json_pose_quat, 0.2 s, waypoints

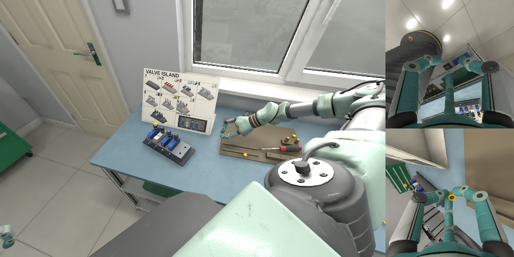R 389 -478 840, 56 44 -70, -82 15 -56, 10, tips 0 -10 144, 14 6 145, -13 5 146. L 391 289 960, 0 1 -100, 86 51 0, 41, tips 0 28 146, 25 -14 147, -25 -15 147. Base. Head -38 46. Camera 88 -50 1393, 55 -43 -72, -61 -79 0
{"right": {"position": [0.389, -0.478, 0.840], "rotation": [0.386, -0.649, 0.654, -0.043], "gripper": 0.010, "thumb": [0.000, -0.010, 0.144], "index": [0.014, 0.006, 0.145], "middle": [-0.013, 0.005, 0.146]}, "left": {"position": [0.391, 0.289, 0.960], "rotation": [0.004, -0.495, -0.869, -0.001], "gripper": 0.041, "thumb": [0.000, 0.028, 0.146], "index": [0.025, -0.014, 0.147], "middle": [-0.025, -0.015, 0.147]}, "base": [0.000, 0.000, 0.000], "head": [-0.658, 0.798]}

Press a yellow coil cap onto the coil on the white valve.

{"right": {"position": [0.387, -0.499, 0.837], "rotation": [0.429, -0.683, 0.585, -0.081], "gripper": 0.001, "thumb": [0.000, -0.009, 0.143], "index": [0.005, 0.004, 0.141], "middle": [-0.005, 0.003, 0.142]}, "left": {"position": [0.391, 0.290, 0.960], "rotation": [0.005, -0.494, -0.869, -0.006], "gripper": 0.042, "middle": [-0.026, -0.015, 0.147]}}
